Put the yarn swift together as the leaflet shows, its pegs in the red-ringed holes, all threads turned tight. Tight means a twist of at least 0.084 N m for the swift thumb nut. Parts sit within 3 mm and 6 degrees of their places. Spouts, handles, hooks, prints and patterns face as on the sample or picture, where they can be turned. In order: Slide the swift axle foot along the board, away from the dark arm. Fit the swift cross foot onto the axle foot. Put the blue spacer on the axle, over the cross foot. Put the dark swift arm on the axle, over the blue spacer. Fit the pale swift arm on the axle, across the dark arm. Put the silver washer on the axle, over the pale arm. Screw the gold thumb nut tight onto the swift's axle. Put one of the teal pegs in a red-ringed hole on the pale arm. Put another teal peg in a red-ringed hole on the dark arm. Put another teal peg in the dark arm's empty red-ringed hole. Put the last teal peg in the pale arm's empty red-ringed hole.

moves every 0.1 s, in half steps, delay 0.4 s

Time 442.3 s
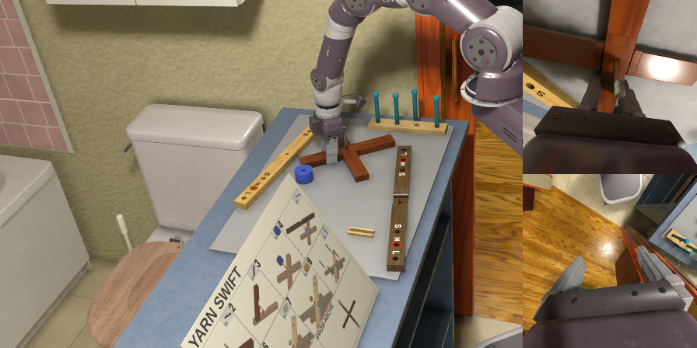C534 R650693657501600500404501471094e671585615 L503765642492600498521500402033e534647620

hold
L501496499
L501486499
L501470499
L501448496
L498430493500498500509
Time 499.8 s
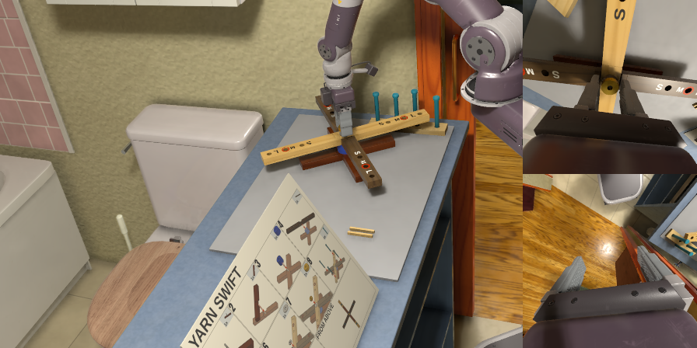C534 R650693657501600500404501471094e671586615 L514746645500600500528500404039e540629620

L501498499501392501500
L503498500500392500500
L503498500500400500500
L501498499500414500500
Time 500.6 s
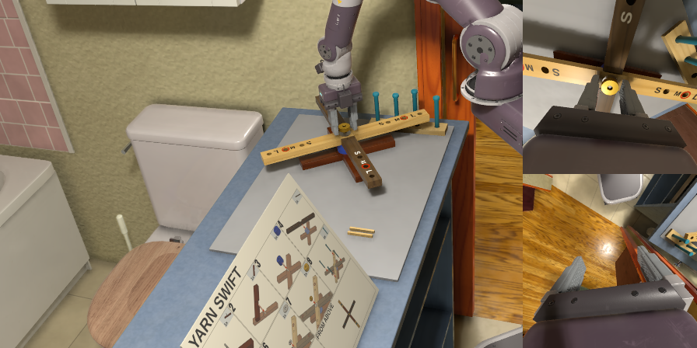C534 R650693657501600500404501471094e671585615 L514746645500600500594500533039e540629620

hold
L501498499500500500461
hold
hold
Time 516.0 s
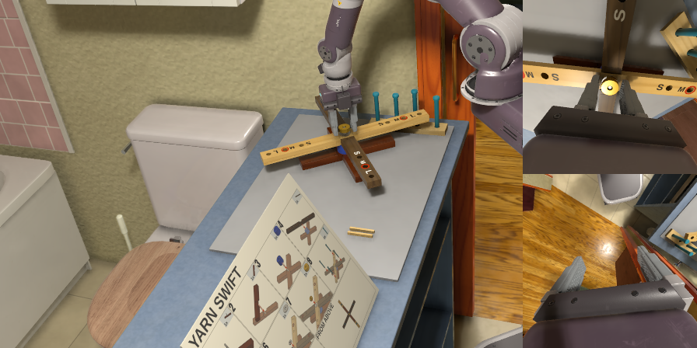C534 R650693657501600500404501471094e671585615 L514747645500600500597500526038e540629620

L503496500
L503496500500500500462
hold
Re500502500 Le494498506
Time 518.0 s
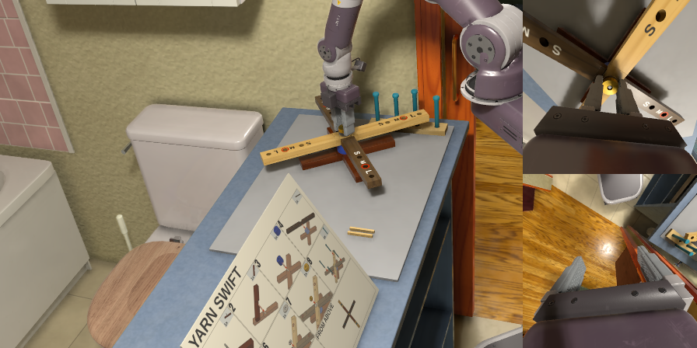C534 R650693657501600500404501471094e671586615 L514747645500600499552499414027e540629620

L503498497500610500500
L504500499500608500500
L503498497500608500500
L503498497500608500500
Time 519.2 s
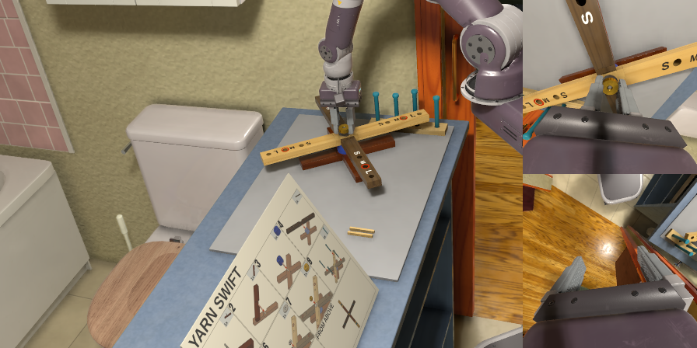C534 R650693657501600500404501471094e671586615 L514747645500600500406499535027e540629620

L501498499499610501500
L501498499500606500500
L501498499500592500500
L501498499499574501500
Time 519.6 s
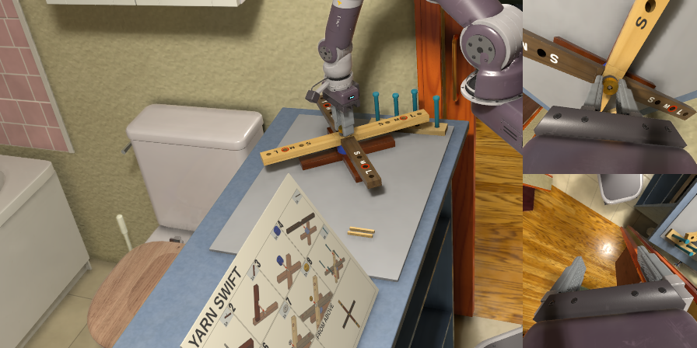C534 R650693657501600500404501471094e671586615 L514747645500600501462499593027e540629620

L501498499499542501500
hold
L501498499500502500500
hold
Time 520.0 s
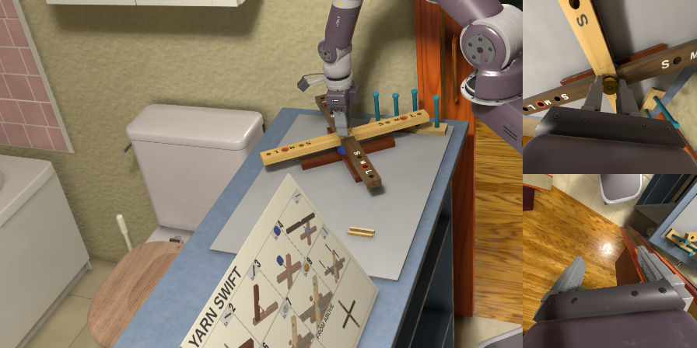C534 R650693657501600500404501471094e671586615 L514747645500600500538499592027e540629620

hold
L501498499499500501512
hold
hold
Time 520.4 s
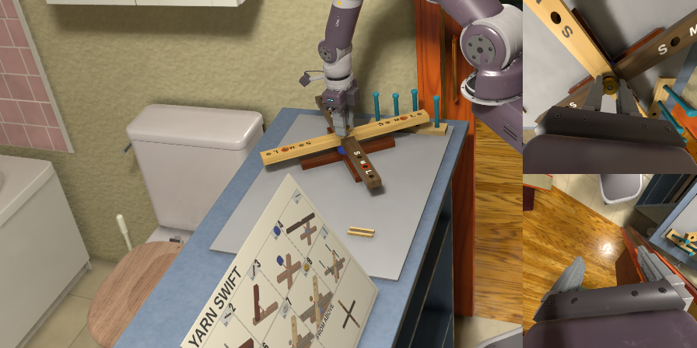C534 R650693657501600500404501471094e671586615 L514747645500600500555499584027e540629620

hold
L503498497500494500500
L503498497500470500500
L501498499500442500500
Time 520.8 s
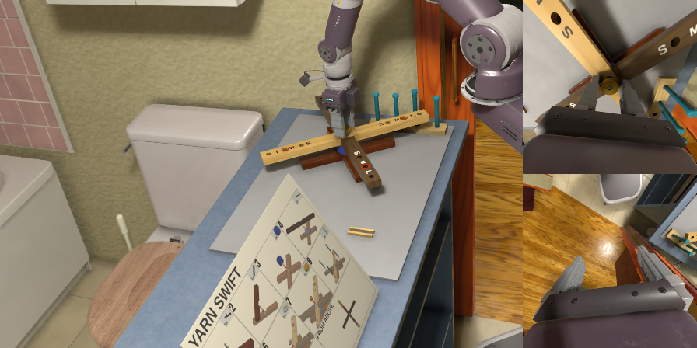C534 R650693657501600500404501471094e671586615 L514747645500600500555500584039e540629620

L501498499501416501500
L503498500501398501500
L503498500500392500500
L501498499500392500500
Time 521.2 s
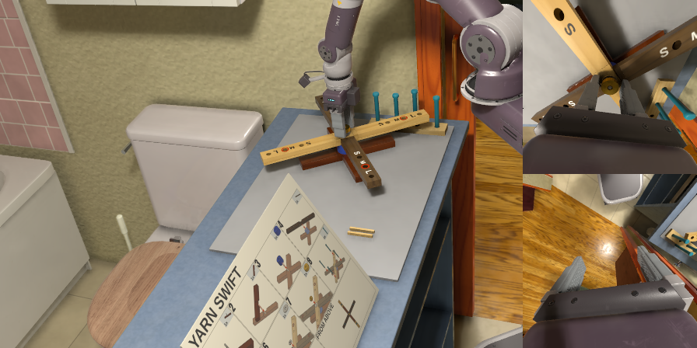C534 R650693657501600500404501471094e671586615 L514747644500600500546500589039e540629620

L501498499500392500500
L501498499500392500500
L503498497500392500500
L503498497500392500500
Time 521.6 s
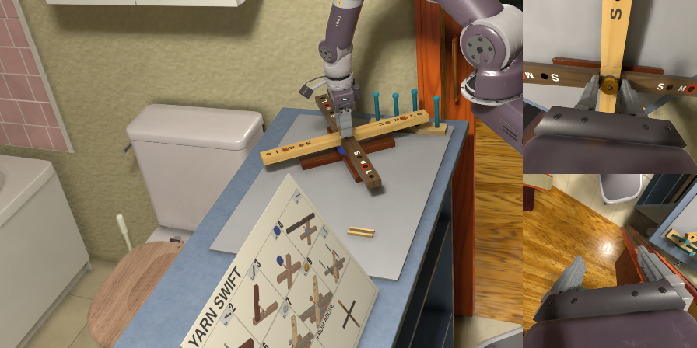C534 R650693657501600500404501471094e671586615 L514747645500600500476500597039e540629620

L501498499500390500500
L501498499500390500500
L501498499500392500500
L503498500500392500500
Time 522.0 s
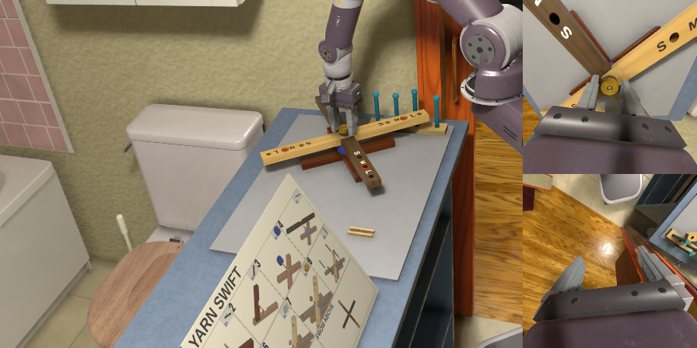C534 R650693657501600500404501471094e671586615 L514747645500600500413500549039e540629620

L503498500500392500500
L501498499500392500500
L503498497500392500500
L503498497501392501500
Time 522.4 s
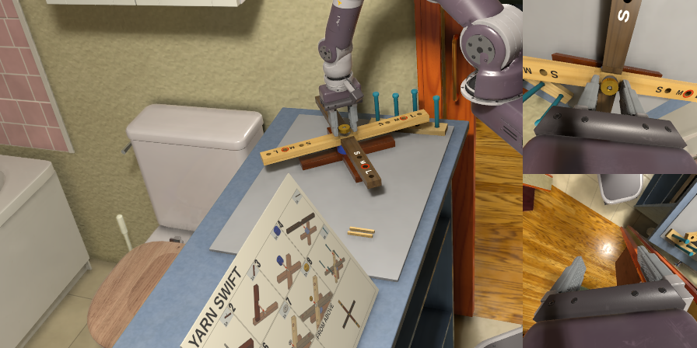C534 R650693657501600500404501471094e671586615 L514747645500600500405500469039e540630620

L501498499501392501500
L501498499500390500500
L501498499500392500500
L503498500500392500500
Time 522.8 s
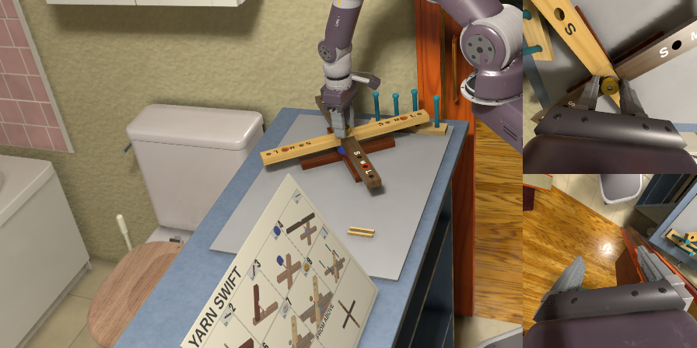C534 R650693657501600500404501471094e671586615 L514747645500600499459499409039e540630620

L503496500500392500500
L501496499501392501500
L501498499501392501500
L501498499500390500500
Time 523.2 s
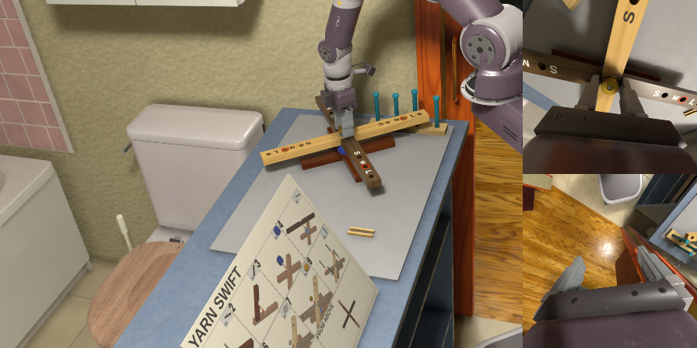C534 R650693657501600500404501471094e671586615 L514747644500600499539499408039e540630620

L501498499500392500500
L501498499500394500500
L501498499500408500500
L501498499500426500500
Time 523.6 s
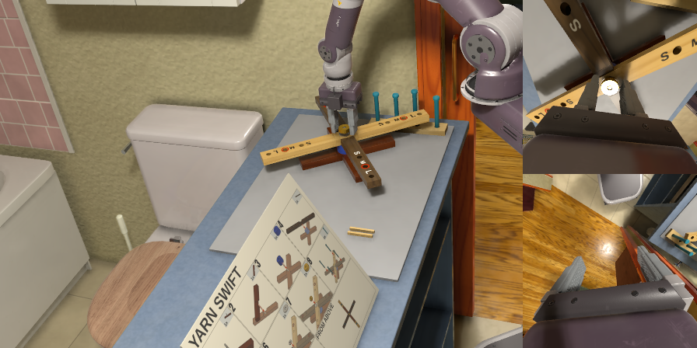C534 R650693657501600500404501471094e671586615 L514747645500600500594500466039e540630620

L503498497500458500500
hold
hold
L503498500501500501500
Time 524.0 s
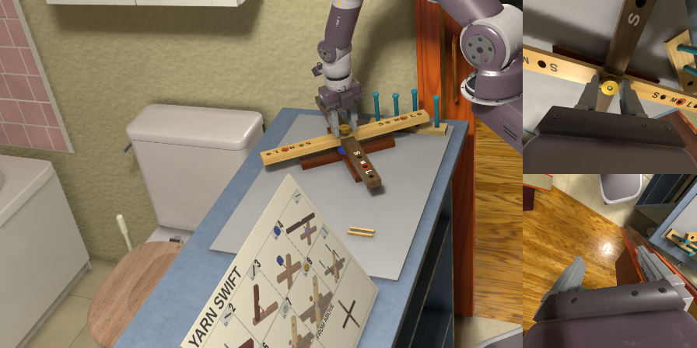C534 R650693657501600500404501471094e671586615 L514747645500600500591500542039e540630620

hold
hold
L501498499500500500461
hold
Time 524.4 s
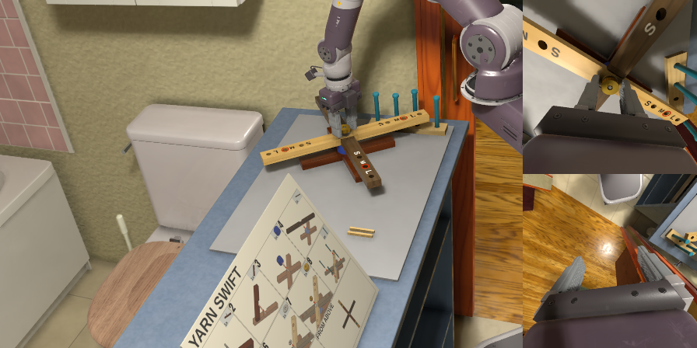C534 R650693657501600500404501471094e671586615 L514747644501600500582500558039e540630620

hold
hold
L501498499499506501500
L501498499499530501500
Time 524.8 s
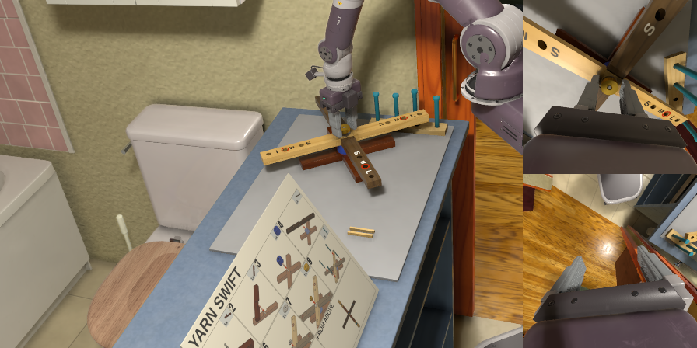C534 R650693657501600500404501471094e671586615 L514747645500600501581500558030e540630620

L501498499500558500500
L501498499500582500500
L501498499500598500500
L501498499501604501500
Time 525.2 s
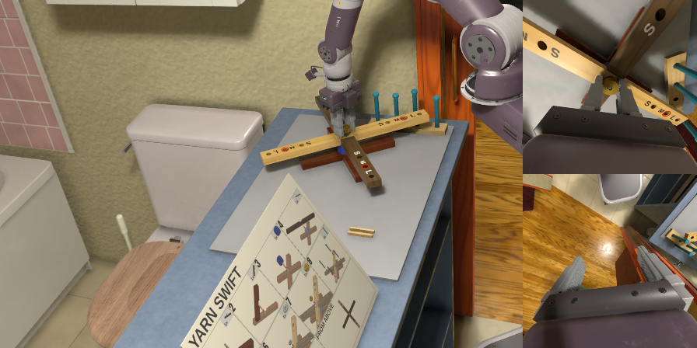C534 R650693657501600500404501471094e671586615 L514747645500600500582500557027e540630620

L501498499501606501500
L501498499501606501500
L501498499501606501500
L501498499501606501500
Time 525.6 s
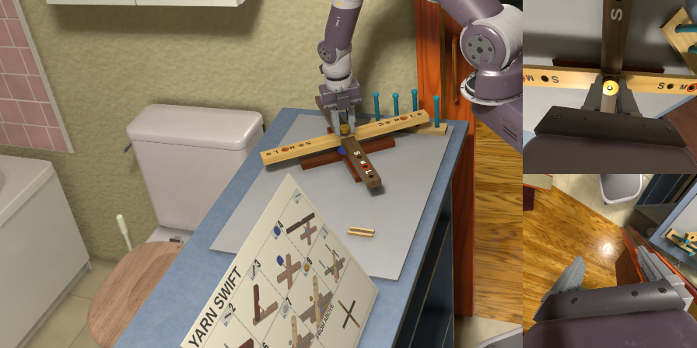C534 R650693657501600500404501471094e671586615 L514747645501600500600499502027e540630620

L501498499501606501500
L501498499501606501500
L501498499501606501500
L501498499503606500500
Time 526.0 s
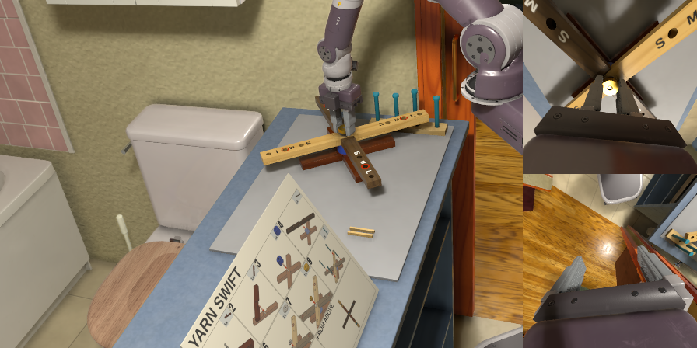C534 R650693657501600500404501471094e671586615 L514747645501600499571499429027e540630620

L501500499501606499500
L503502500501606501500
L504504499501606501500
L501504499501606499500
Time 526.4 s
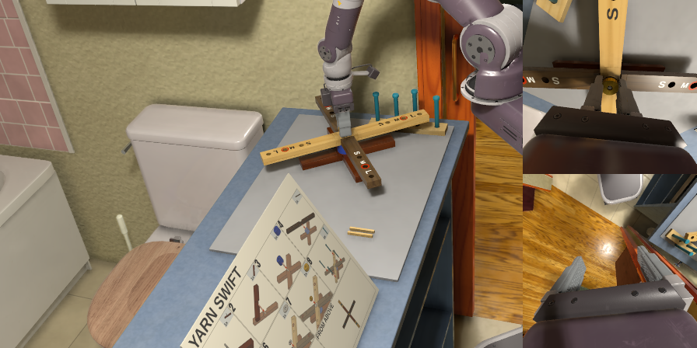C534 R650693657501600500404501471094e671586615 L514748645500600499498499400027e540630620

L501506499501606499500
L503508497500606500500
L503508497500606500500
L501508499499606499500
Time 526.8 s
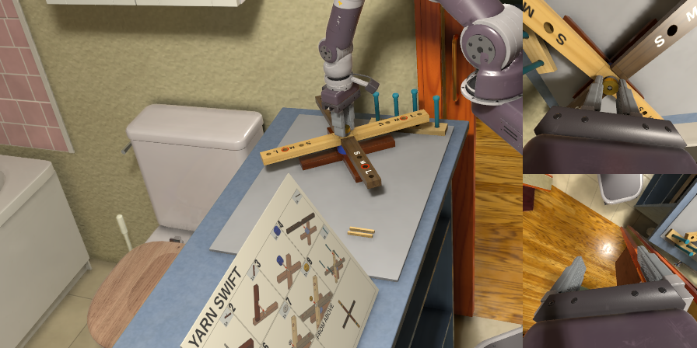C534 R650693657501600500404501471094e671586615 L514748645499600499426499432027e540630620

L501510499499604499500
L501510499500592500500
L501510499499572499500
L501510499499540499500
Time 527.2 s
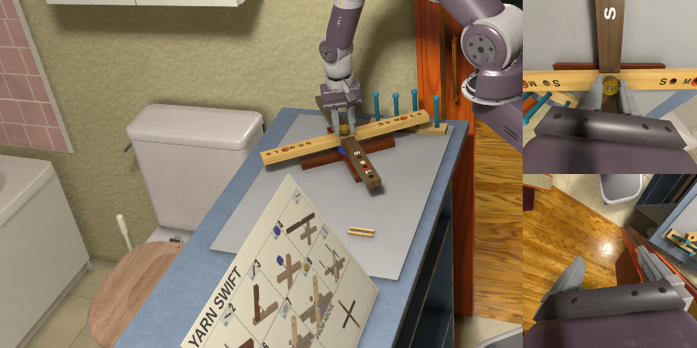C534 R650693657501600500404501471094e671586615 L514748645499600500400499506027e540630620

hold
L501508499499502499500
hold
hold
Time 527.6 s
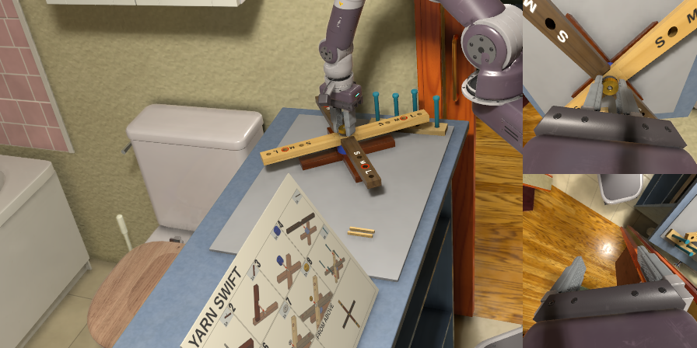C534 R650693657501600500404501471094e671586615 L514748645499600500427499568027e540630620

L501510499499522499500
L501512499499542499500
L501512499499530499500
hold
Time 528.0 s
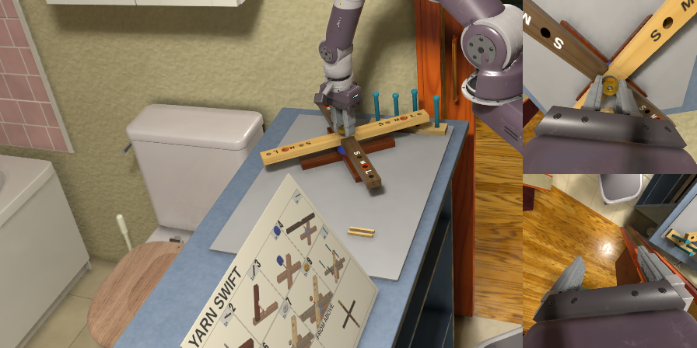C534 R650693657501600500404501471094e671586615 L514748645499600500431499573027e540630620

hold
L501512499499546499500
L501512499499584499500
L501512499499562499500
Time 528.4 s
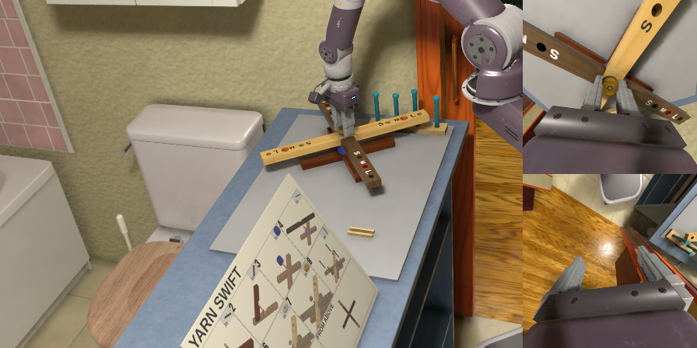C534 R650693657501600500404501471094e671586615 L514748645499600500447499585027e540630620

hold
hold
hold
L501512499500520500500
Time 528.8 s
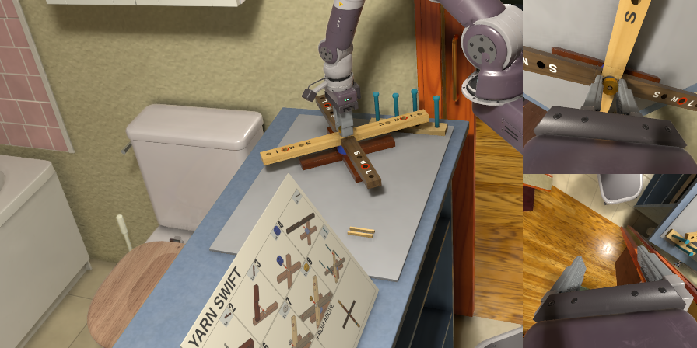C534 R650693657501600500404501471094e671586615 L514748645500600501477499597027e540630620

L501514499500536500500
L501514499499526499500
hold
hold
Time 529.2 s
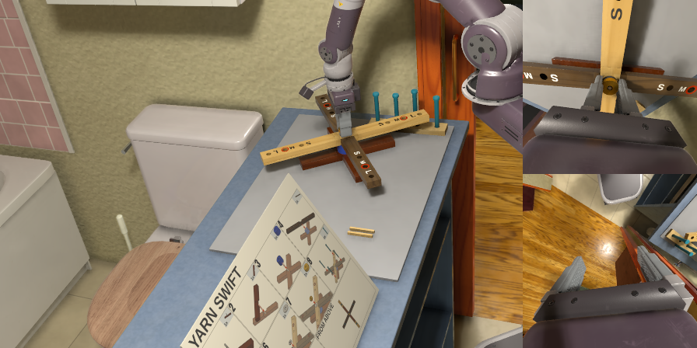C534 R650693657501600500404501471094e671586615 L514748645500600501486499599027e540630620

L503514497499502499514
hold
hold
hold
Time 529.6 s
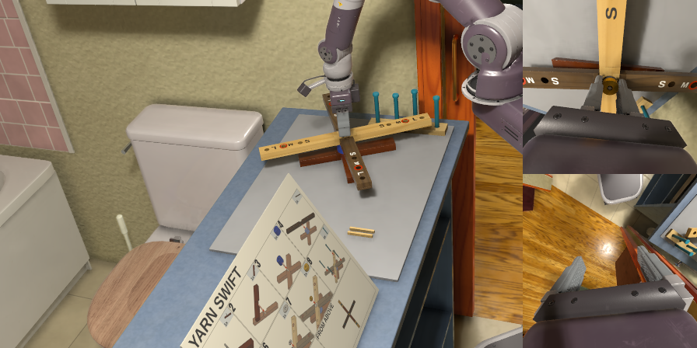C534 R650693657501600500404501471094e671586615 L514748645500600501503499600027e540630620

L500502497501500501500
L500492497
L501474499
L501446499
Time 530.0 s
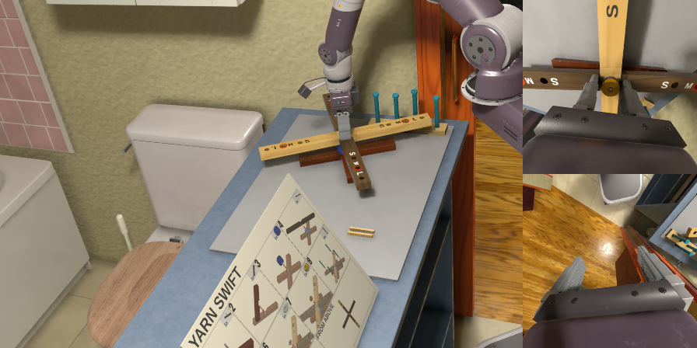C534 R650693657501600500404501471094e671586615 L515749645500600500503500600041e540631620

L506422500500498500500
L517418508499492499500
L530426518499484499497
L544442529500474497500
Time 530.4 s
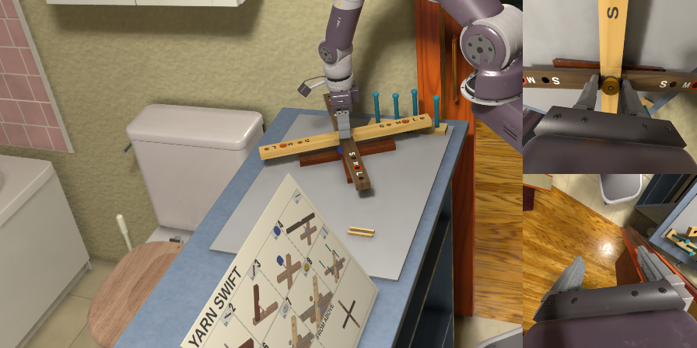C534 R650693657501600500404501471094e671586615 L514747645500600500504500600041e540629620

L559460537501468496500
L569480544503464491500
L573498545504462490500
L573510545504462490500
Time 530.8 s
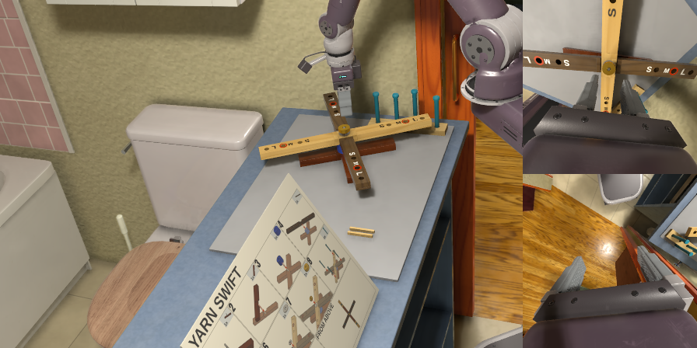C534 R650693657501600500404501471094e671586615 L517731647500600500498500600041e546617617

L574516547503464491500
L572518547504464493500
L566520544504466493500
L552522533503474494500
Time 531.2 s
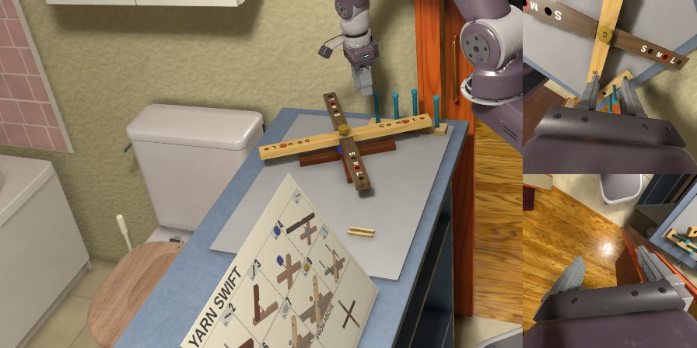C534 R650693657501600500404501471094e671586615 L531726656504600502472499596038e554614620

L534524522501482496500
L519524510
L507518501
L501508499
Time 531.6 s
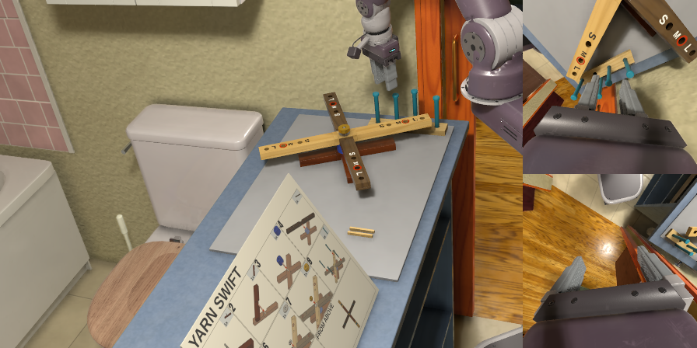C534 R650693657501600500404501471094e671586615 L546730666508600506448499585038e560617626

hold
hold
hold
hold
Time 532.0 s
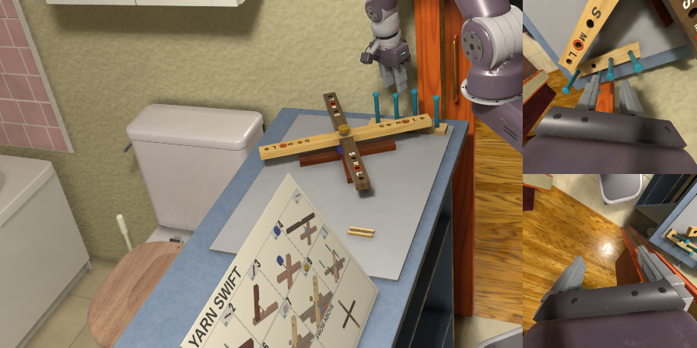C534 R650693657501600500404501471094e671586615 L551735669509599507441500581038e562621630

hold
L501508499
L501520499
L501530499
L501532499
L501526499
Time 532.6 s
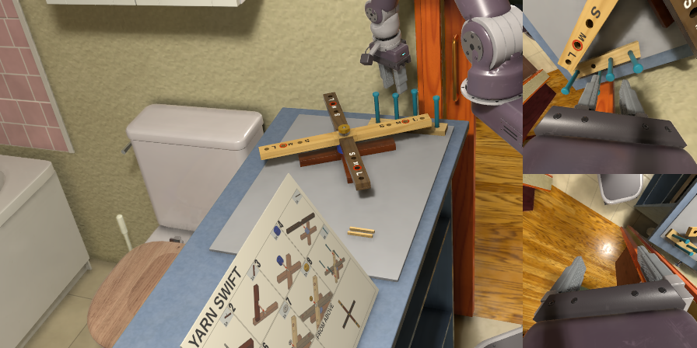C534 R650693657501600500404501471094e671586615 L551736669510599507441500581038e562621630

L501516499
hold
L501500499
hold
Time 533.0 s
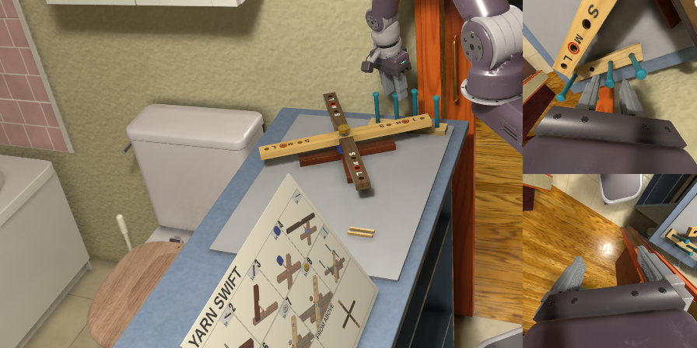C534 R650693657501600500404501471094e671586615 L551742669510599507441500581038e561626632

L500498497500498500484
hold
L501498499
hold
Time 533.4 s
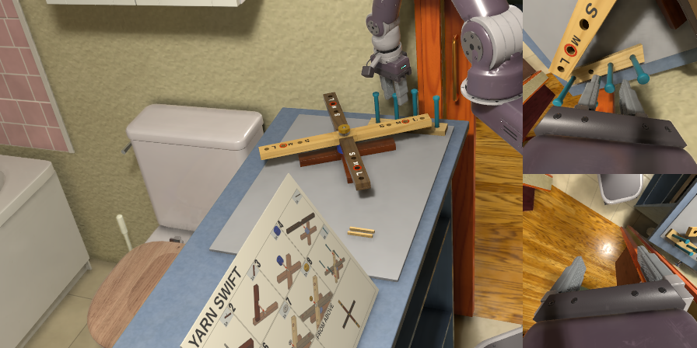C534 R650693657501600500404501471094e671586615 L551744669510599507441500581038e561627633

L501498499500500500478
hold
hold
hold
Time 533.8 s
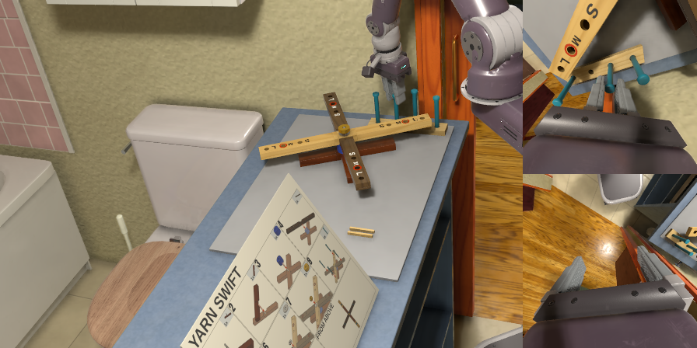C534 R650693657501600500404501471094e671586615 L551744669510599507440500580022e561627633

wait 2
L501486499
L501470499
L500446497
L500426497
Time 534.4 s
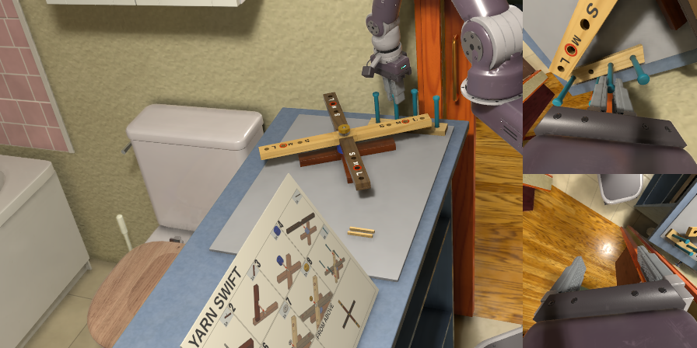C534 R650693657501600500404501471094e671586615 L551744669510599507440500580015e561627633

L494418492
L484420485
L470434474500490500500
L455452463500480500500
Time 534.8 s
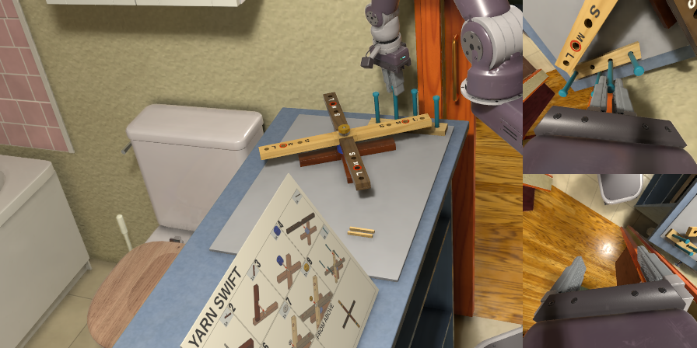C534 R650693657501600500404501471094e671586615 L550736669509599507440500580015e562622630

L440472450499474499500
L428488442499472499500
L420496439499470501500
L417498439499468501500
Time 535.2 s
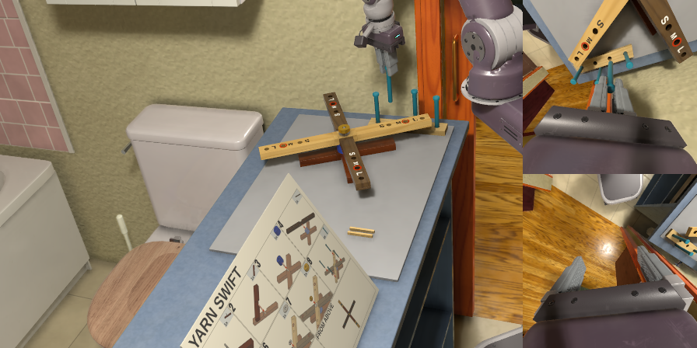C534 R650693657501600500404501471094e671586615 L546720665509599508436499577015e562611622

L416500446499468501500
L411500454499470501500
L407498464500470503500
L405498469500468503500
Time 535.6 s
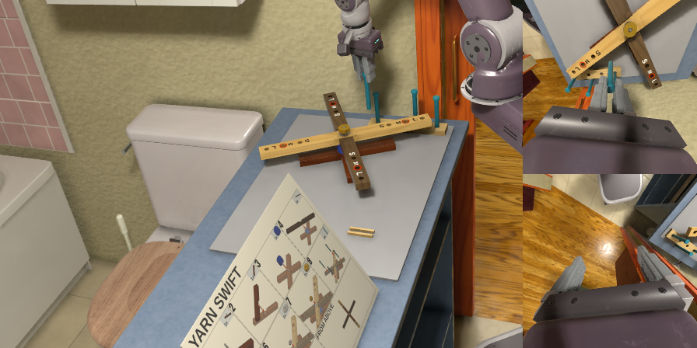C534 R650693657501600500404501471094e671586615 L530718653508599510421500562015e555608614

L399498478499468501500
L399500484499470501500
L399500489500470503500
L404500493500470503500
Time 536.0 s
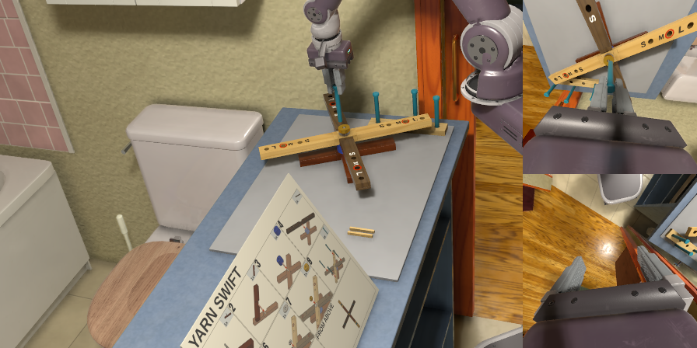C534 R650693657501600500404501471094e671586615 L510718644505599511409500541015e545610608

L418504493500474503500
L436510494501478501500
L462522497501486501500
L482532499
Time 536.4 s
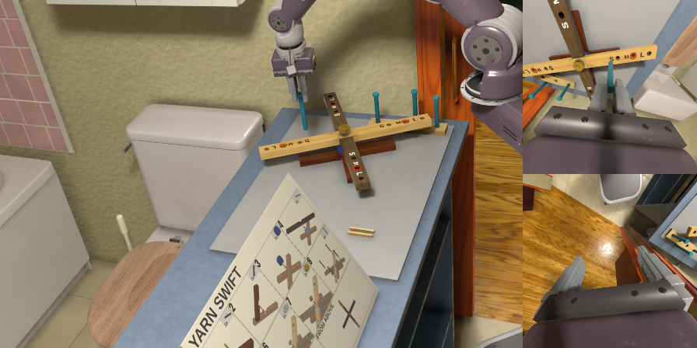C534 R650693657501600500404501471094e671586615 L488718641503599512402501520015e535617606

L493528499
L500518500
L503508500
hold
